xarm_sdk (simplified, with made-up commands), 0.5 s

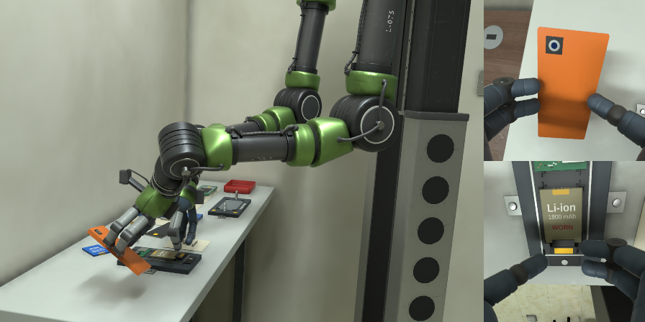R 431 62 41, 2 6 -100, -29 -96 -7, 32, tips 0 -25 130, 12 24 130, -12 24 131. L 544 214 93, 57 0 -82, -28 -94 -19, 45, tips 0 31 129, 12 -31 131, -12 -31 131. Base. Camera 442 1075 410, -13 -98 -17, -99 13 5
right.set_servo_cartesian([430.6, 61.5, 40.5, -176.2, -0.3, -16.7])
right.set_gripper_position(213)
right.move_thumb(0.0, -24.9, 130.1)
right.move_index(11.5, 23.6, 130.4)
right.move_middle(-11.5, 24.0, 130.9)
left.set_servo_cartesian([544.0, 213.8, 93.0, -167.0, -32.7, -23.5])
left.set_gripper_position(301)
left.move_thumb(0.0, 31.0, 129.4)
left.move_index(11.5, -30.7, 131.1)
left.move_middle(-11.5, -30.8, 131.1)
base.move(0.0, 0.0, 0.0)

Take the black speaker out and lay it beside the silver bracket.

right.set_servo_cartesian([431.3, 62.6, 32.7, -176.3, 0.0, -16.7])
right.set_gripper_position(218)
right.move_thumb(0.0, -24.9, 130.0)
right.move_index(11.5, 23.7, 130.3)
right.move_middle(-11.5, 23.2, 130.9)
left.set_servo_cartesian([543.9, 213.6, 93.2, -167.0, -32.7, -23.5])
left.set_gripper_position(197)
left.move_thumb(0.0, 7.6, 117.2)
left.move_index(11.5, -10.4, 121.6)
left.move_middle(-11.5, -10.4, 121.7)
base.move(0.2, 0.1, 0.0)
